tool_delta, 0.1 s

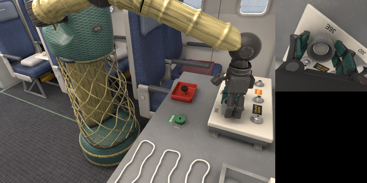R 299 462 527, 1 100 -1, 21 1 98, 68. Camera 553, -5 56 83, 100 10 0

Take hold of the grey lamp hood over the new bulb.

R500500500500500445500
